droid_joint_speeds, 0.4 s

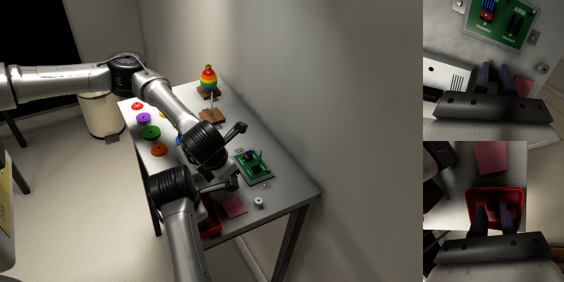R joints 68 46 -74 129 -119 85 -101, 446 -142 34, 32 17 -93, 3 -98 -17, 26. L joints 81 5 -89 87 -122 90 92, 558 -67 29, 38 7 -92, 19 -98 0, 20. Torso joints 324. Base. Camera 299 -545 684, 30 65 -70, 91 -42 -1

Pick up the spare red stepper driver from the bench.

[0.07, 0.00, 0.05, 0.02, 0.10, 0.06, 0.01, 0.73, 0.04, 0.00, 0.03, 0.01, 0.04, 0.04, -0.01, 1.00, 0.000, 0.000, 0.000, 0.000]
